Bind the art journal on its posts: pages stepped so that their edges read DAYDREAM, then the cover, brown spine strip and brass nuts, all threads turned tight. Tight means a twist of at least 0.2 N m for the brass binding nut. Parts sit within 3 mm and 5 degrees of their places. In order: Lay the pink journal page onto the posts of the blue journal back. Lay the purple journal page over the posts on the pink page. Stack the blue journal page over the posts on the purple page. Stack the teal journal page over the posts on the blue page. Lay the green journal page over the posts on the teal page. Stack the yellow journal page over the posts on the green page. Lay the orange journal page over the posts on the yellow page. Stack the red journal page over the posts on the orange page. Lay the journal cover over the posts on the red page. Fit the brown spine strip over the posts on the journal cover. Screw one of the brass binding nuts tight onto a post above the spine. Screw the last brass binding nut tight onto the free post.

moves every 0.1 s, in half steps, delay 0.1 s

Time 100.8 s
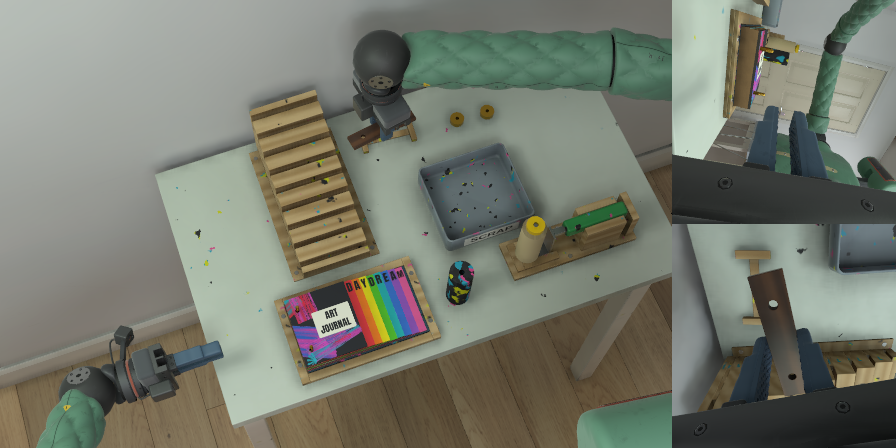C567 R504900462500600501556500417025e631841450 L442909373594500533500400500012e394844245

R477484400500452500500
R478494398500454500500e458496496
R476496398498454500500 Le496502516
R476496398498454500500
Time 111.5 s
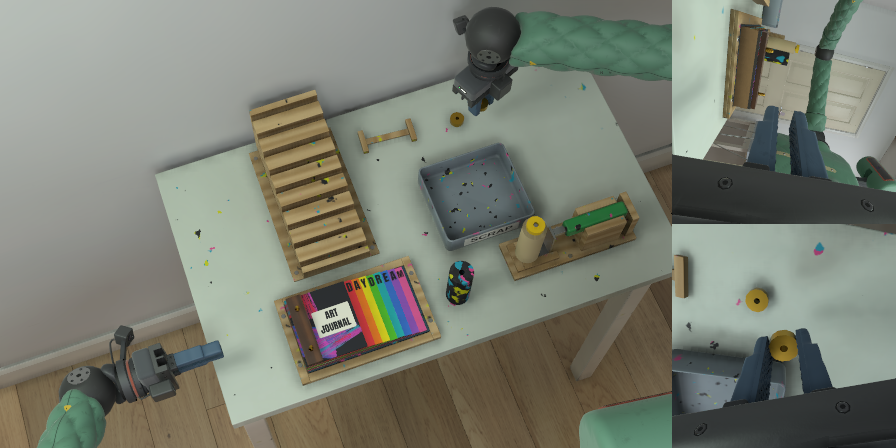C567 R546913480500600500572500570023e668844448 L442909373594500533500400500012e394845245

R433480416500480502500
R436482419500480502500
R440484421498480500500
R436486421498480500500
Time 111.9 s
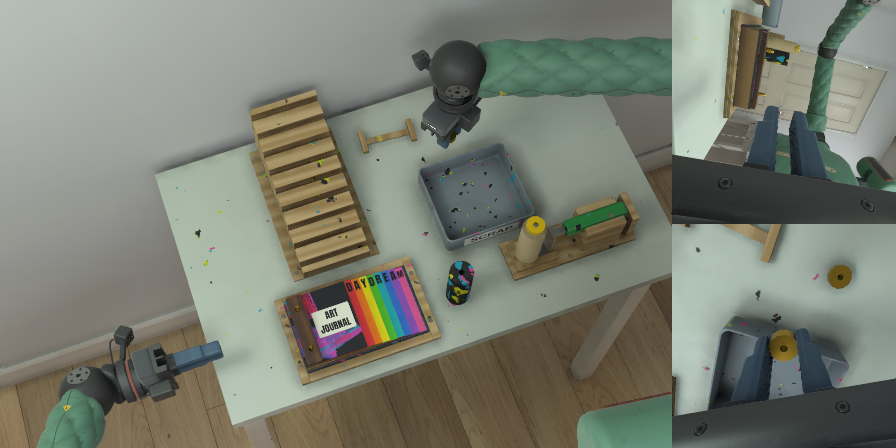C567 R532909463500600500560500580023e658843449 L442909373594500533500400500012e394845245

R436490423500480500500
R440492425500480500500e427496504
R444494426500480502500
R444494426500480502500
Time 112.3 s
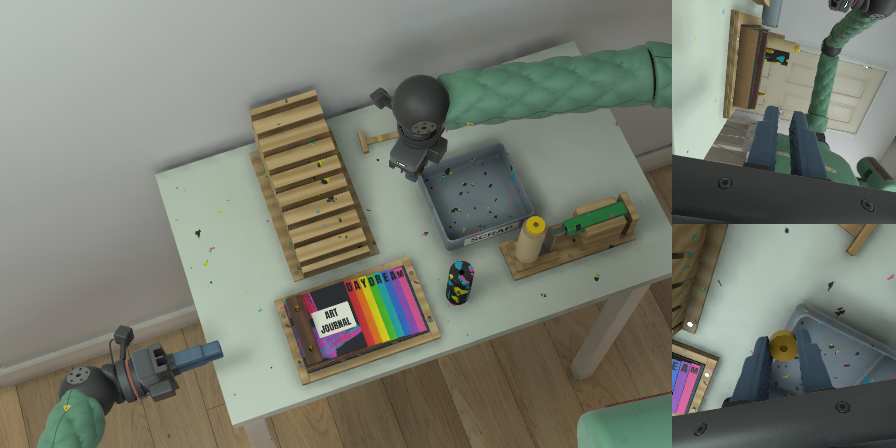C567 R518908446500600500547500588023e644842450 L442909373594500533500400500012e394844245

R442496425500480500500
R441494427500480500500
R440494425500480500500
R441494427500480502500
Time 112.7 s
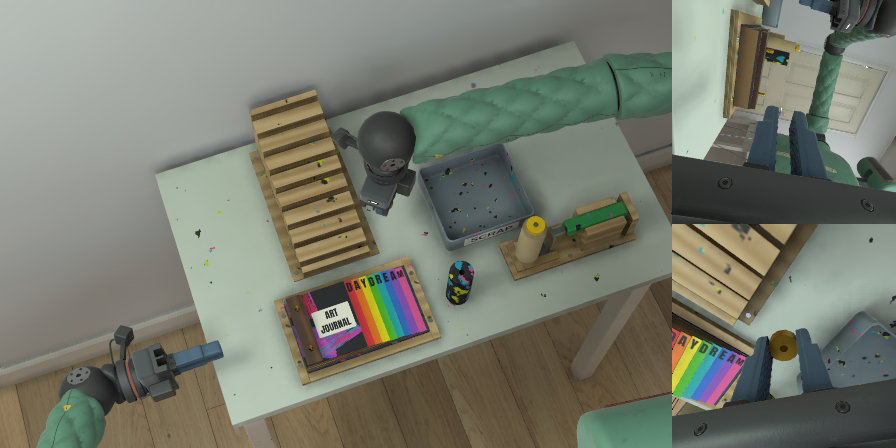C567 R504908430500600500533500594023e629842450 L442909373594500533500400500012e394844245

R443494428500480502500
R445494428500480500500
R442494425500480500500
R441494427500480500500
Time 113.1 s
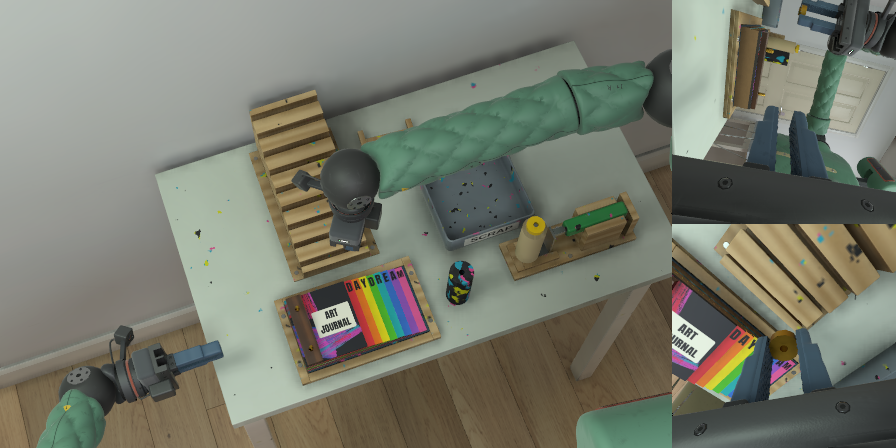C567 R491907415500600500519500598023e613842447 L442909373594500533500400500012e394844245

R443496428500480502500
R443494428500480502500
R441494427500480500500
R443494428500480500500
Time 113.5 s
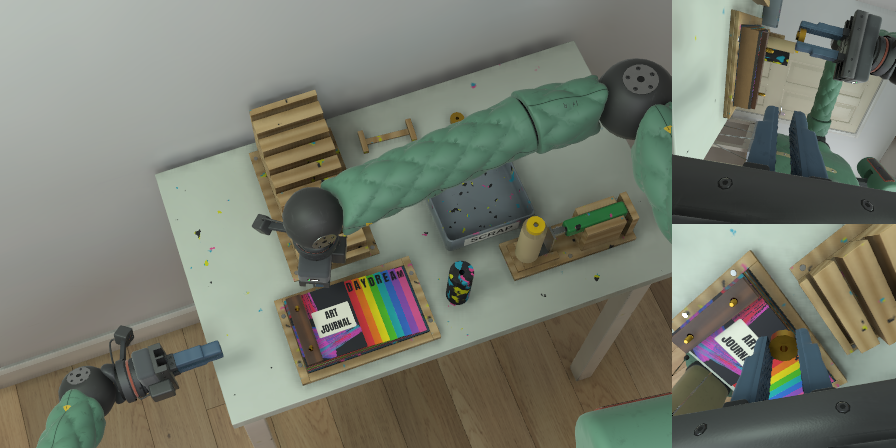C567 R477907399500600500503500600023e596843443 L442909373594500533500400500012e394844245

R456496441500484502500
R480496471
hold
hold
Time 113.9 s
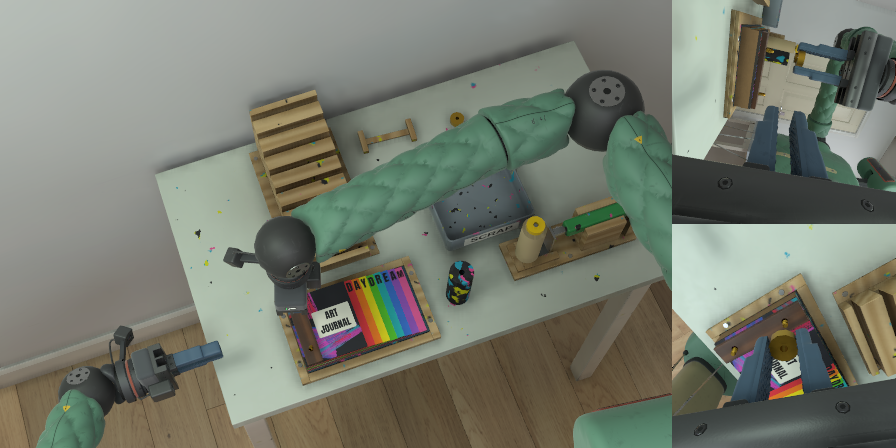C567 R471906392499600500496500600023e589843440 L442909373594500533500400500012e394844245

hold
hold
R500516498502500498500
R500534498502498498500
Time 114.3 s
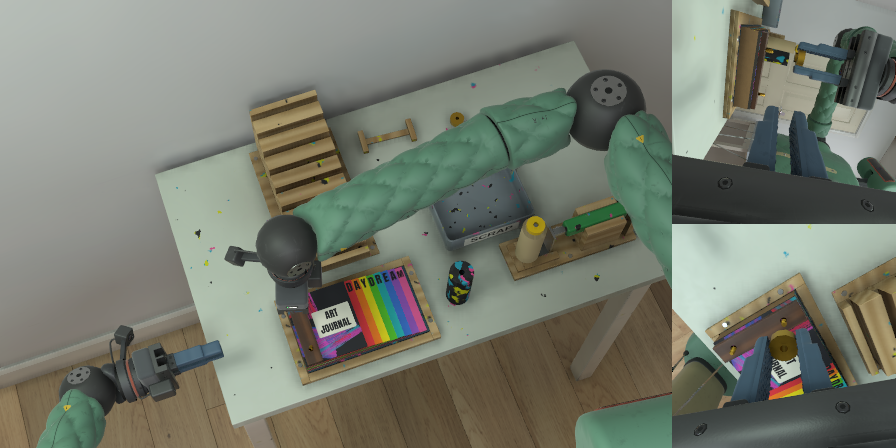C567 R471908392500600500496500600023e588843440 L442909373594500533500400500012e394844245

R500534498
R502524498500498500500
R502514498500498500500
R502510498
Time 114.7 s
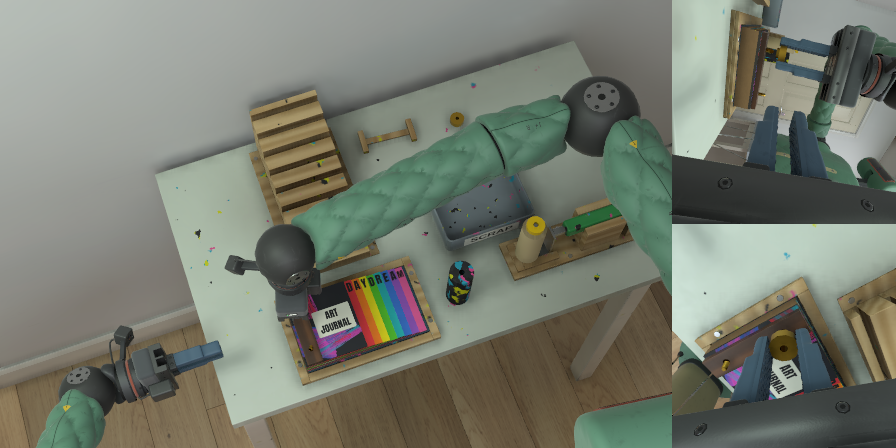C567 R471914392501600500495500600023e588847439 L442909373594500533500400500012e394844245

R502510498
R502510498500508500500
R502506498500546500500
R502500498500588502500
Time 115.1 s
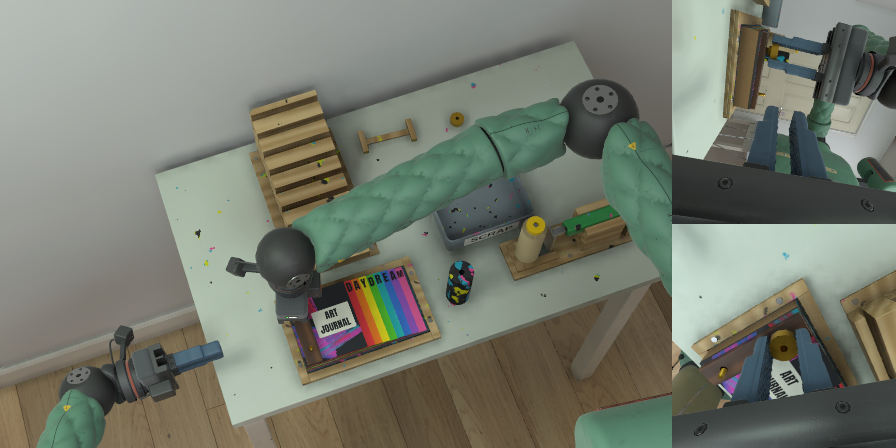C567 R471917392501600500510500600023e587848439 L442909373594500533500400500012e394844245

R502500498502606502500
R502500498502610500500
R502500498500612500500
R502500498500610500500
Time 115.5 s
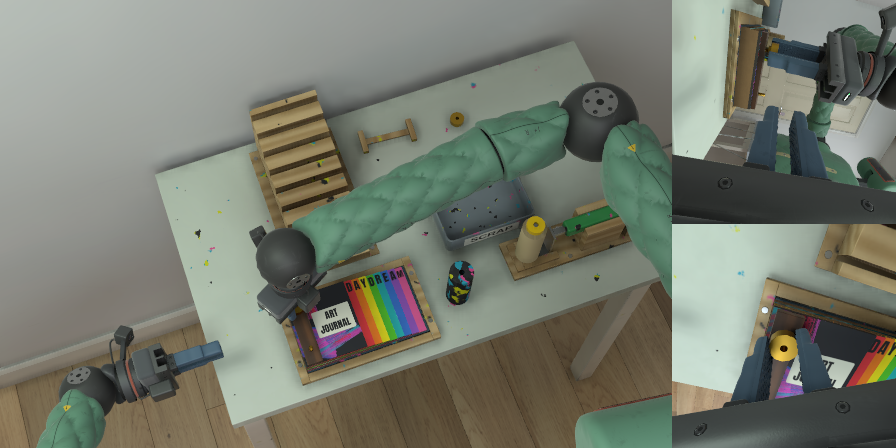C567 R471917392500600500579499562023e588850439 L442909373594500533500400500012e394844245

R502500498500612500500
R502500498500612502500
R502500498502612500500
R502500498502610500500
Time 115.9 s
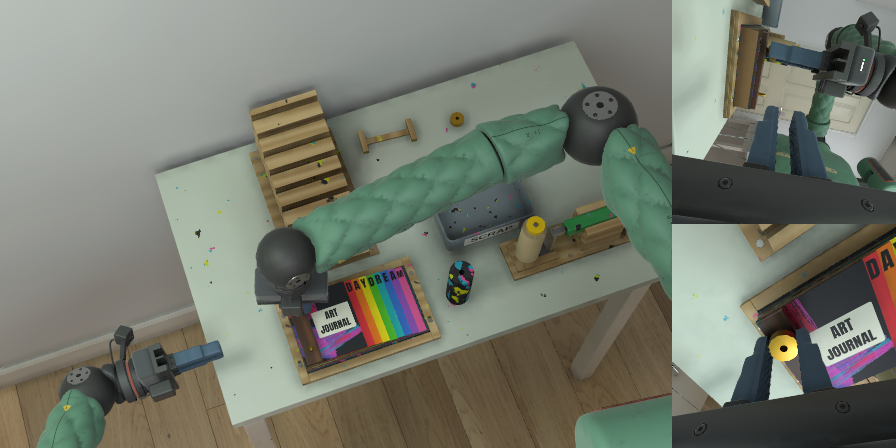C567 R471917392501600500599499483023e588853439 L442909373594500533500400500012e394844245

R502500498502612502500
R502500500500612502500
R502500500500612502500e497532494
R502500500502612500500
